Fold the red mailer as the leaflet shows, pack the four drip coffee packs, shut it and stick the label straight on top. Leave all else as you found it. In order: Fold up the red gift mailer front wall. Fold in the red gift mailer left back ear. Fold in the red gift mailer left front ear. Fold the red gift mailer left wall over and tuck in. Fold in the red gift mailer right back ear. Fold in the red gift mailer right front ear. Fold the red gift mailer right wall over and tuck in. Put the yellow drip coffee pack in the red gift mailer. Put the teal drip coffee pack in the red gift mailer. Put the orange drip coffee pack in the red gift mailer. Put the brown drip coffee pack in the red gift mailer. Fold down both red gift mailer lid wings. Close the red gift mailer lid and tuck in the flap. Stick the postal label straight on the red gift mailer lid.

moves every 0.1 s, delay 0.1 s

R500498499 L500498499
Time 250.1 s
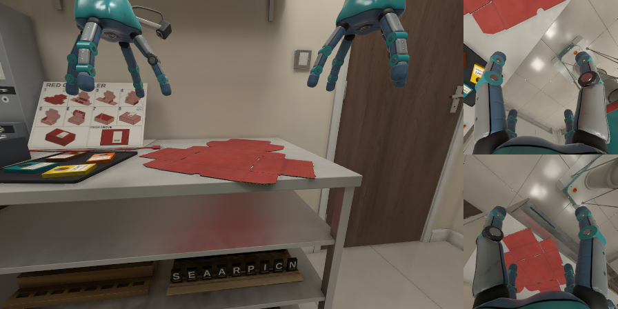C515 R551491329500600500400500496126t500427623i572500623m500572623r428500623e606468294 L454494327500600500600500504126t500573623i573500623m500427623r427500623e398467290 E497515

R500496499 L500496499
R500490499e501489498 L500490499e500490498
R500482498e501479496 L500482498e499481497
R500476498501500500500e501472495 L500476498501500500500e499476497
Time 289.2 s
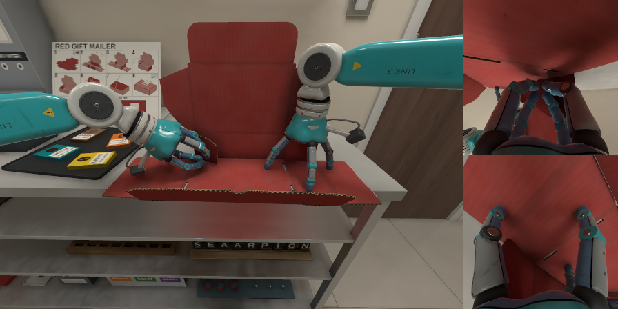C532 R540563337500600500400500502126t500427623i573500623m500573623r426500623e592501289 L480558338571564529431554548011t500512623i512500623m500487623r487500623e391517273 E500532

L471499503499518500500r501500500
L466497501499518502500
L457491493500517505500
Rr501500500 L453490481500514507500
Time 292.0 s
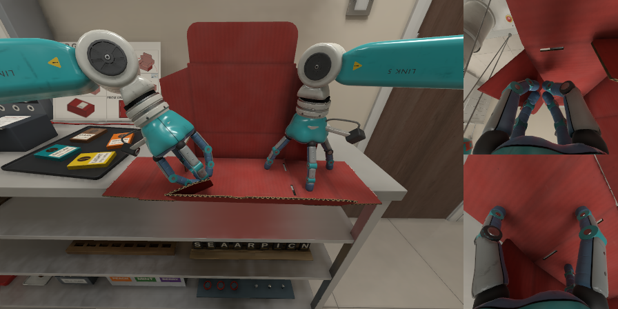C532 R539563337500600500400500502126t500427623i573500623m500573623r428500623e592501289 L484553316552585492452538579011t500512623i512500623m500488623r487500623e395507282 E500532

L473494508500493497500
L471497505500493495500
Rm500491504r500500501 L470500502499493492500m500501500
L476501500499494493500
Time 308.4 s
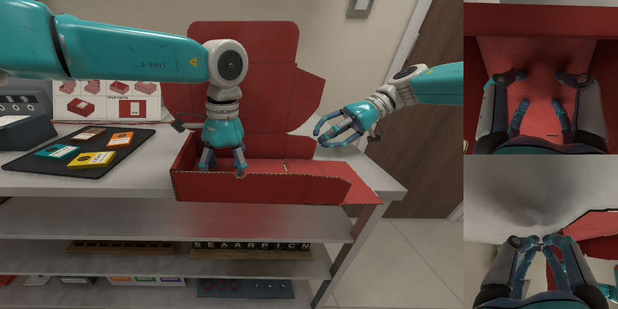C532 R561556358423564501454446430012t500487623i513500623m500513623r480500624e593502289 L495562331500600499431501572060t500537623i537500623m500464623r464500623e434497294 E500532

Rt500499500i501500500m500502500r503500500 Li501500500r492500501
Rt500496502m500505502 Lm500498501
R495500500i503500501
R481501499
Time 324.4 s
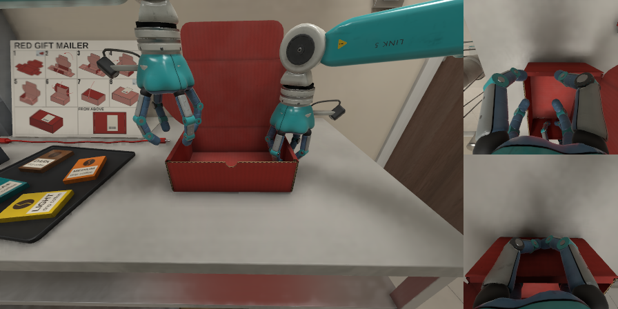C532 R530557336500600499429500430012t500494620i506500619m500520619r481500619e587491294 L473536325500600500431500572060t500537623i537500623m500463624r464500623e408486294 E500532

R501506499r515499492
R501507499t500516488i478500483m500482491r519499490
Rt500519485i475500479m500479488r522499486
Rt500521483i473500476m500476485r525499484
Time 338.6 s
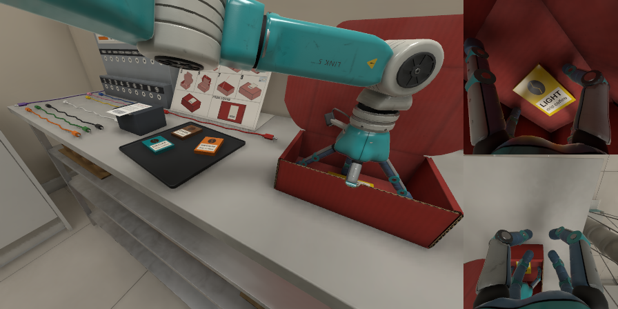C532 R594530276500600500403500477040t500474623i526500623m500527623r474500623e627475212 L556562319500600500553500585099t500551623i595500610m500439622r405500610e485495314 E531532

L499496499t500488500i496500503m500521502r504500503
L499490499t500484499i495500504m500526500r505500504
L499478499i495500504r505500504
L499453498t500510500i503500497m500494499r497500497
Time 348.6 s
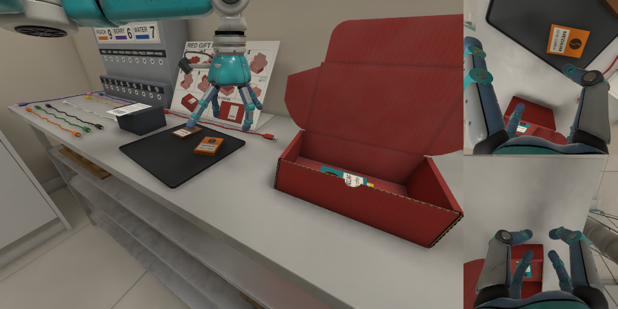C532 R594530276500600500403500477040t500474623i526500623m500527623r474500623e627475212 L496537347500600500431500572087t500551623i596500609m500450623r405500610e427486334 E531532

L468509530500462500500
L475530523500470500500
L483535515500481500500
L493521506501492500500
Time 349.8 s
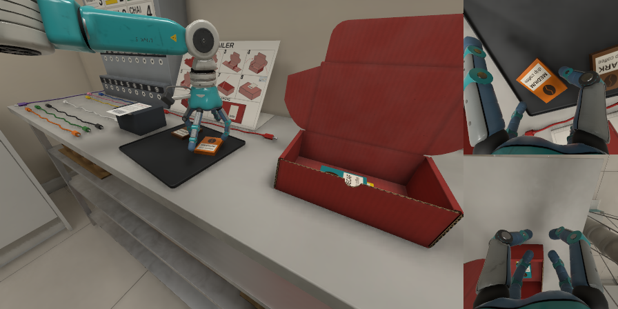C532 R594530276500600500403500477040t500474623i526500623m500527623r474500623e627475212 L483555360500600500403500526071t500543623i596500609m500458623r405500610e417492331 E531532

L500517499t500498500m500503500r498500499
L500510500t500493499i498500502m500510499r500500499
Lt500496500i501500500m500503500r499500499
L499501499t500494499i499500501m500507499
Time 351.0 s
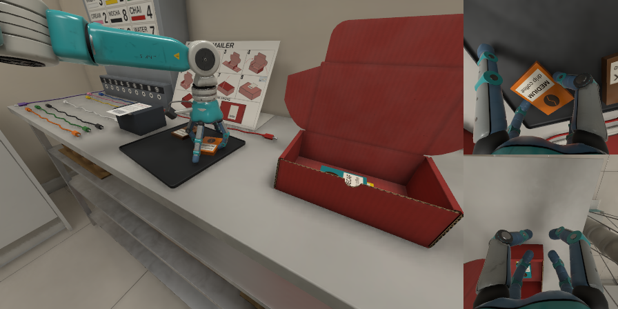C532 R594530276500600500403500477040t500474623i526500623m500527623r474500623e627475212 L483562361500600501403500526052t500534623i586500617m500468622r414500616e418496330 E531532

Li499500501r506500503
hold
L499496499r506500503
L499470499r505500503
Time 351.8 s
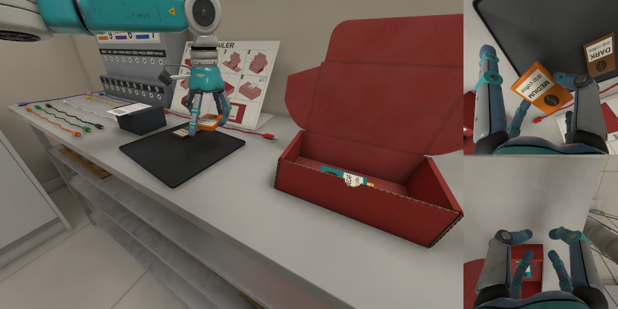C532 R594530276500600500403500477040t500474623i526500623m500527623r474500623e627475212 L486540358500600501408500538052t500534623i585500618m500468622r424500622e417487332 E531532

L532492468500540501500
L535501465499544500500
L534501465499544500500
L534501466500544500500
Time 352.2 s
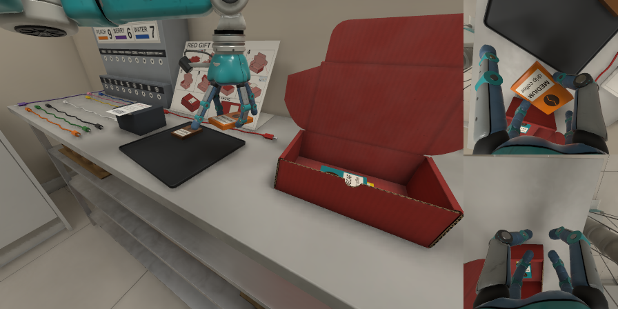C532 R594530276500600500403500477040t500474623i526500623m500527623r474500623e627475212 L500537344500600500447500585052t500534623i585500618m500468622r424500622e427486334 E531532

L535501466500544500500
L541500466500543500500
L548500468500540500500
L558500474500532500500
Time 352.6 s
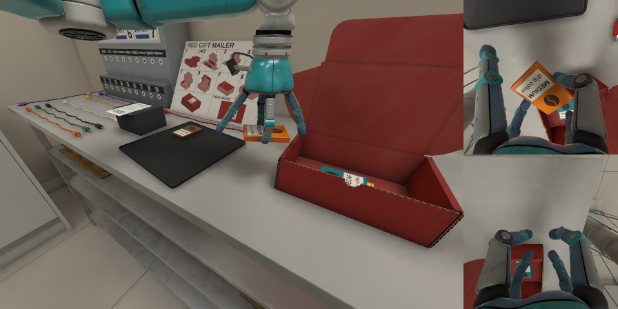C532 R594530276500600500403500477040t500474623i526500623m500527623r474500623e627475212 L517538329500600500510500599052t500534623i585500618m500468622r424500622e443487334 E531532

L566499479500524499500
L569499482500520499500
L565504484500518500500
L546527491500512499500
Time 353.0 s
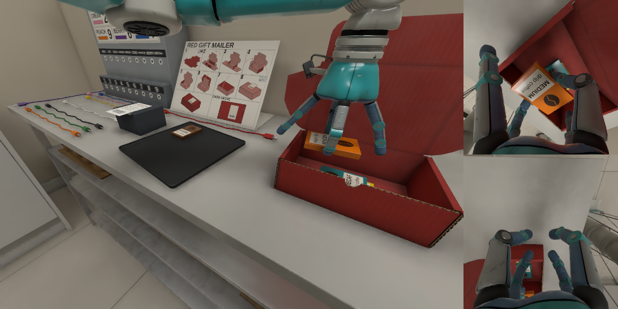C532 R594530276500600500403500477040t500474623i526500623m500527623r474500623e627475212 L546539320500600499546501589052t500534623i585500618m500468622r424500622e470486326 E531532

L524548499501506499500
L508541503
L501522501
L499510500
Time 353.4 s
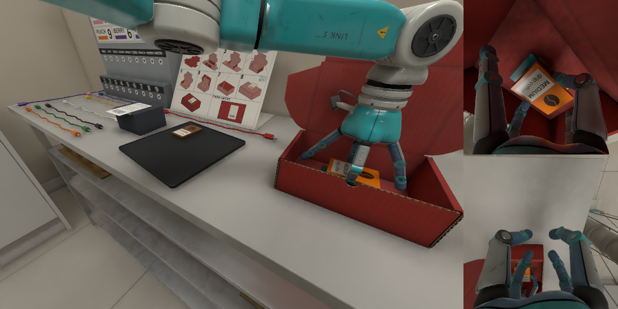C532 R594530276500600500403500477040t500474623i526500623m500527623r474500623e627475212 L556554319500600500554500584052t500534623i585500618m500468622r424500622e484491316 E531532

L499505500
L499501500
hold
L499500500
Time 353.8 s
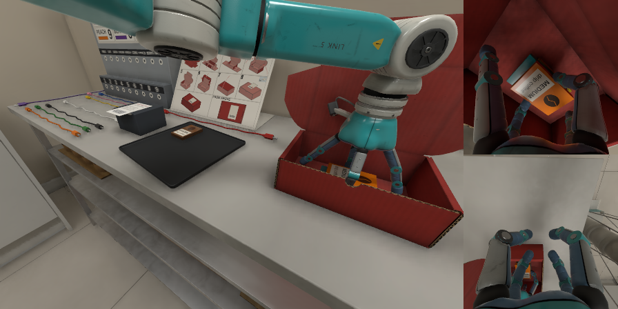C532 R594530276500600500403500477040t500474623i526500623m500527623r474500623e627475212 L556557319500600500554500584052t500534623i585500618m500468622r424500622e484493315 E531532

hold
Lt500490498m500515496
Lt500496499m500505499
Lt500501500m500499500
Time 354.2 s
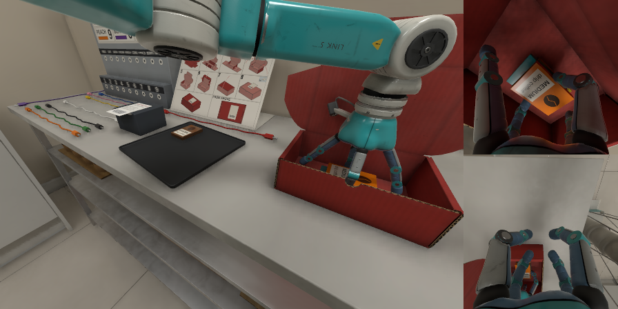C532 R594530276500600500403500477040t500474623i526500623m500527623r474500623e627475212 L556557319500600500554500584052t500534623i585500618m500468622r424500622e484493315 E531532

Lt500502500m500498500
Lt500503500m500497500
Lt500504500m500496500
Lt500512500i506500496m500487500r490500494
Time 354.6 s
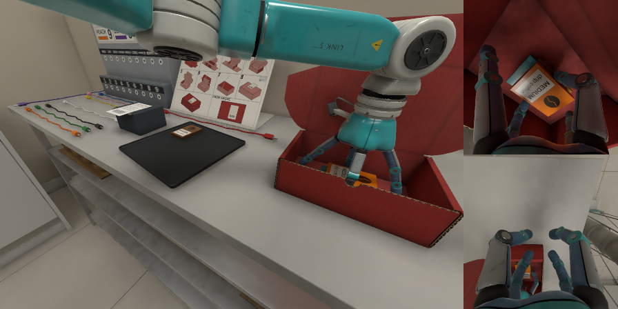C532 R594530276500600500403500477040t500474623i526500623m500527623r474500623e627475212 L556557319500600500553500584058t500537623i585500618m500465623r424500622e484493315 E531532

Lt500513500i508500494m500485500r488500493
Lt500511500i508500494
Li507500494m500493500r489500492
Lr490500493
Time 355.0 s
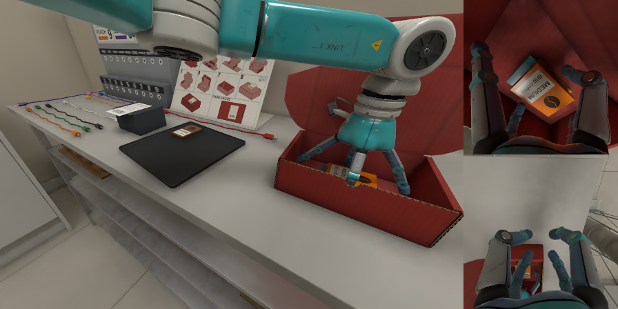C532 R594530276500600500403500477040t500474623i526500623m500527623r474500623e627475212 L556557319500600500553500585084t500549623i592500613m500451623r413500616e484493315 E531532

Li503500497
Li503500497r495500496
Li502500498
L500497499
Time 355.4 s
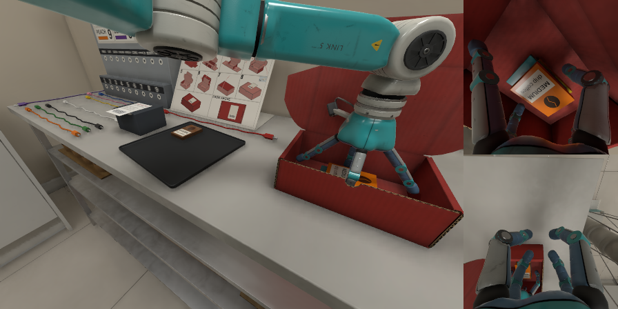C532 R594530276500600500403500477040t500474623i526500623m500527623r474500623e627475212 L556557319500600500553500585087t500551623i593500612m500450623r405500609e484493315 E531532

L500490499i502500498
L498479499i502500498
L492459498500498500500i502500498
L481447498500496500500
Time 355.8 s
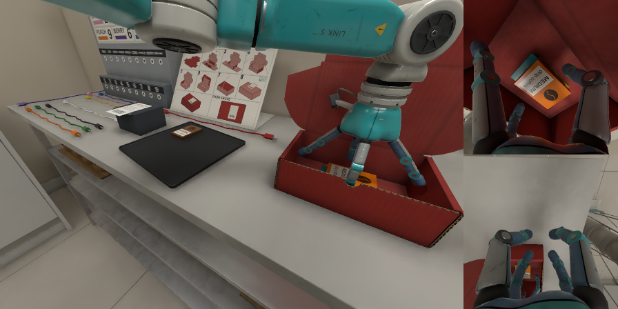C532 R594530276500600500403500477040t500474623i526500623m500527623r474500623e627475212 L555551319500600500553500585087t500551623i591500613m500450623r404500609e484491316 E531532

L459462506500490500500
L438486514499483500500
L428499518499480500500
L426501519499479501500
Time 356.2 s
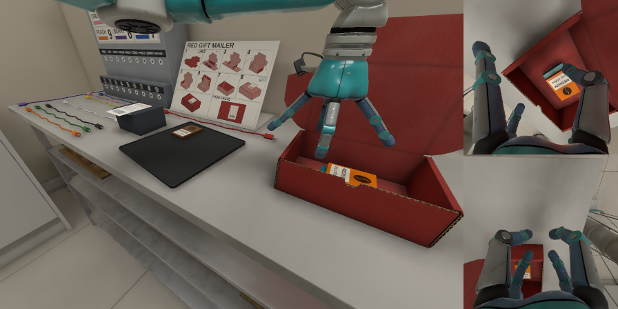C532 R594530276500600500403500477040t500474623i526500623m500527623r474500623e627475212 L535538323501600500536499593087t500551623i590500614m500450623r404500609e467485328 E531532

L431501527499477501500
L436501537500474500500
L439501544500472500500
L442501546499471501500
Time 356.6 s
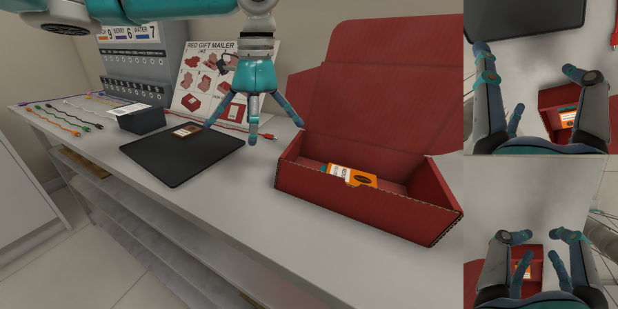C532 R594530276500600500403500477040t500474623i526500623m500527623r474500623e627475212 L506538337501600501500499600087t500551623i590500614m500450623r404500609e436485335 E531532

L444502547499471501500
L445504549500471500500
L447509551501470500500
L450514551500470500500
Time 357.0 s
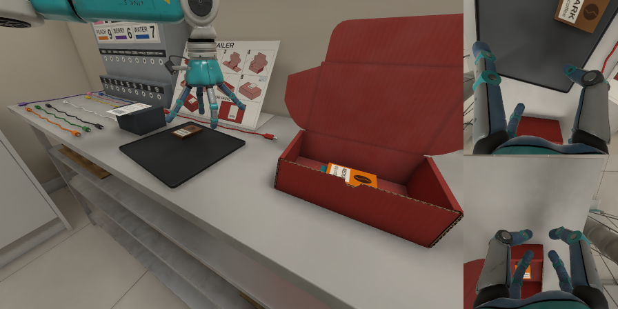C532 R594530276500600500403500477040t500474623i526500623m500527623r474500623e627475212 L481540359500600500456500590087t500551623i590500614m500450623r404500609e416483333 E531532

L451516552500470500500
L454516548501471500500
L471511529501482500500
L490506509
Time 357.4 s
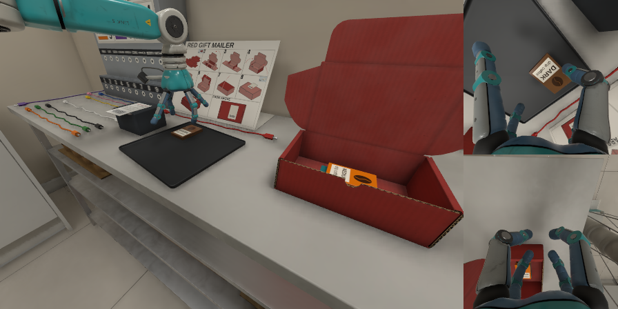C532 R594530276500600500403500477040t500474623i526500623m500527623r474500623e627475212 L461548380500600500422501563087t500551623i590500614m500450623r404500609e409484330 E531532

hold
hold
hold
L501510501500501500500t500496500i506500495m500505500
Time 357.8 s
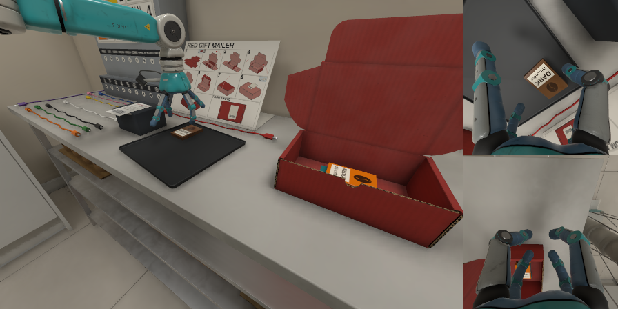C532 R594530276500600500403500477040t500474623i526500623m500527623r474500623e627475212 L460549381500600500421500562087t500551623i590500614m500450623r404500609e409485330 E531532

L501521503500502500500t500488500m500513500
L501526503500502500500
L500524502t500490500m500512500
L500517500t500498500m500502500
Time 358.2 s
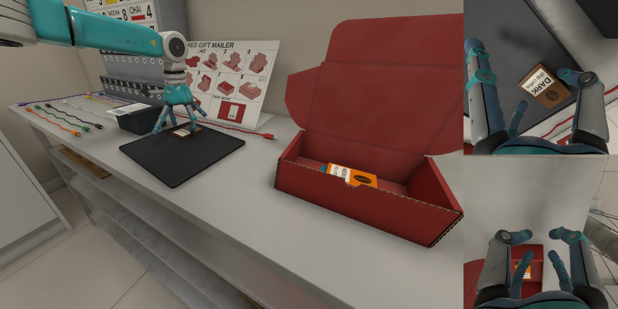C532 R594530276500600500403500477040t500474623i526500623m500527623r474500623e627475212 L461558382500600500423500564067t500540623i595500610m500460623r404500609e412489330 E531532

L500510499t500495499m500507499r501500501
L500504499t500497500m500503500r499500499
Lt500496501m500504501
L499503500500500501500t500496501
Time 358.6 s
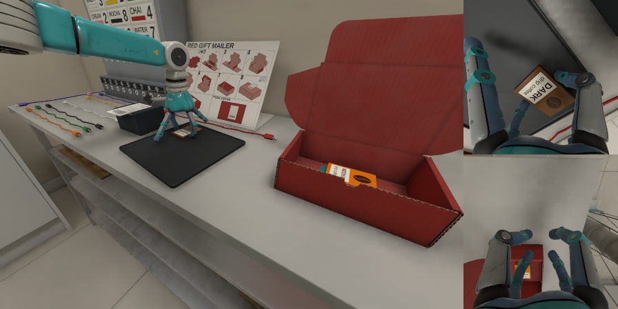C532 R594530276500600500403500477040t500474623i526500623m500527623r474500623e627475213 L461562383501600500423500564059t500536623i596500609m500464622r404500609e414492331 E531532

L499503499t500499500m500501500
Lt500493498i499500500m500510498r502500502
Lt500488496i497500503m500518495r505500504
L498503499t500485496i494500505m500522494
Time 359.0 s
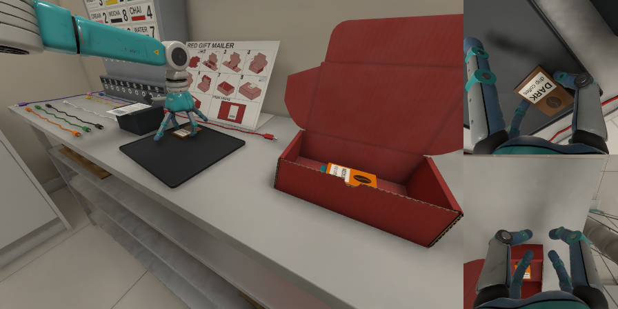C532 R594530276500600500403500477040t500474623i526500623m500527623r474500623e627475212 L461562383500600500423500564055t500534623i595500610m500466622r404500609e414492331 E531532

Li494500505m500520494r505500504
Li494500505r505500504
Li495500504r505500504
Lr506500504
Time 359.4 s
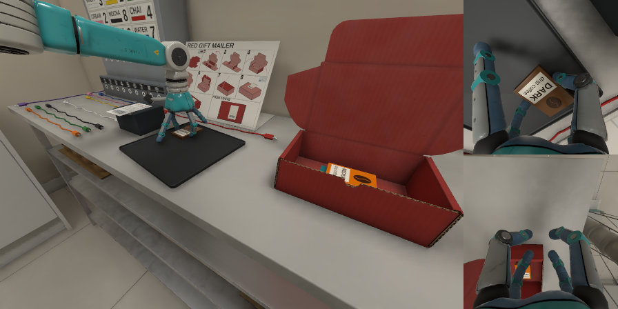C532 R594530276500600500403500477040t500474623i526500623m500527623r474500623e627475212 L461562383500600500423500564052t500533622i588500615m500467622r410500614e414492331 E531532

Li497500502r506500504
L499498498500501500500r506500504
L506477491500505500500r506500503
L515455482500511500500
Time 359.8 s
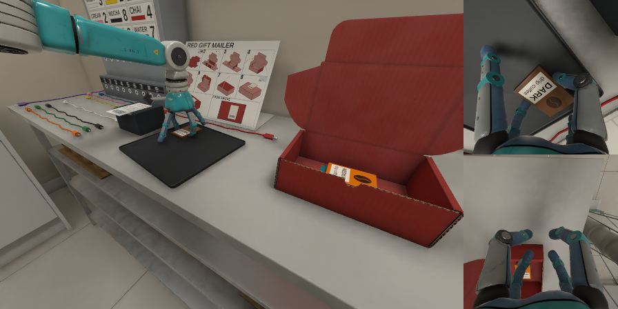C532 R594530276500600500403500477040t500474623i526500623m500527623r474500623e627475212 L461561382500600500424500565052t500533623i584500618m500468622r417500618e413491330 E531532

L528455467500520500500
L539468455500528500500t500486496r504500502
L544477451499531500500
L546480450499531501500
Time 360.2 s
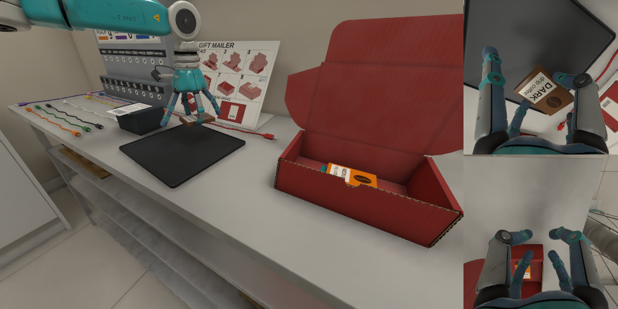C532 R594530276500600500403500477040t500474623i526500623m500527623r474500623e627475212 L475544367500600501450499587052t500533623i583500619m500468622r421500620e411484331 E531532

L548485450500530500500
L550491452500528500500
L551495453499526500500
L553496453499526500500
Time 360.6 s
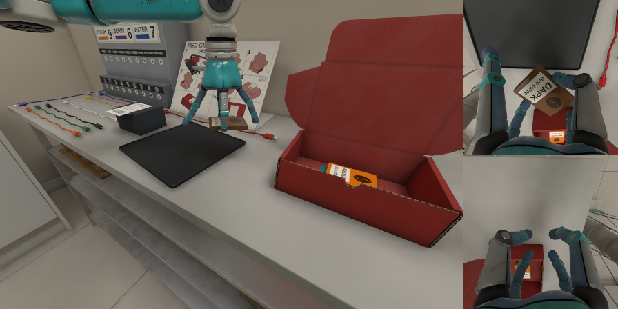C532 R594530276500600500403500477040t500474623i526500623m500527623r474500623e627475212 L497539345500600500493500600052t500533623i583500619m500468622r424500622e423484334 E531532

L554496456500525500500
L556496460500524500500
L561497469500520499500
L566498478500516499500
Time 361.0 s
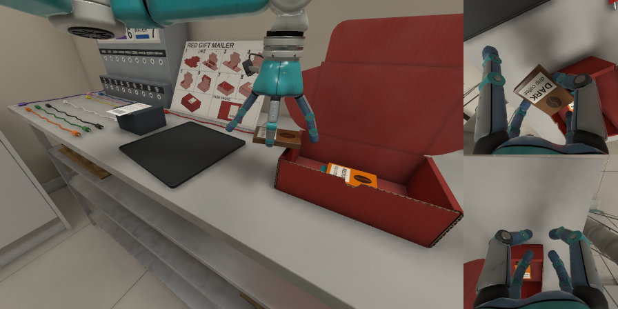C532 R594530276500600500403500477040t500474623i526500623m500527623r474500623e627475212 L522538327500600500530500595052t500533623i583500619m500468622r424500622e446486334 E531532

L568499482500515500500
L565502484500514500500
L549521490500510499500
L531540497500506499500
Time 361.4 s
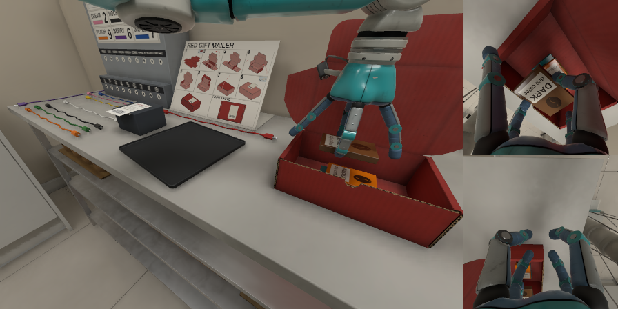C532 R594530276500600500403500477040t500474623i526500623m500527623r474500623e627475212 L550540319500600499550501586052t500533623i583500619m500468622r424500622e475485324 E531532

L513535501501503499500
L503520501
L499510501
L499505500
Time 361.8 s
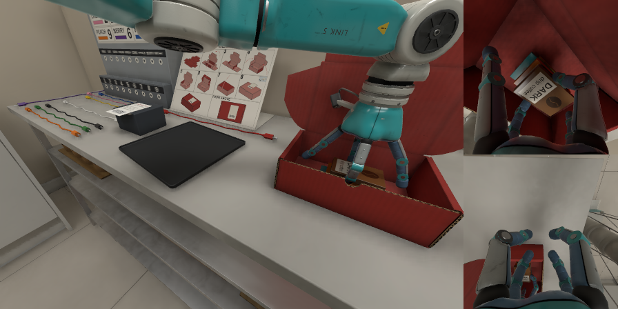C532 R594530276500600500403500477040t500474623i526500623m500527623r474500623e627475212 L556553319500600500554500584052t500533623i583500619m500468622r424500622e484490316 E531532

hold
hold
Lt500490497m500515496r501500500
Lt500497499i501500500m500505499
